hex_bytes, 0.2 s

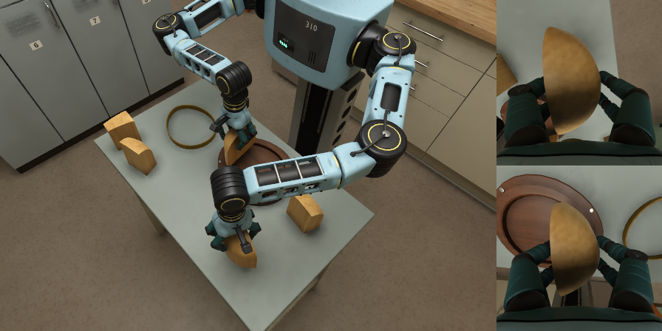R -37 734 611, -1 100 0, -78 -1 63, 43, tips 19 -29 130, 19 30 131, -19 30 131, -19 -29 131. L -35 735 305, 0 100 0, -92 0 -39, 49, tips 19 32 130, 19 -33 131, -19 -32 131, -19 32 131. Base. Camera 1655, 0 82 57, 100 0 0

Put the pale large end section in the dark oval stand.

7C57F28238017F9882C00800800800800800800800800800800800800800800800800800800B31800800800800800800800800800800800800800800800
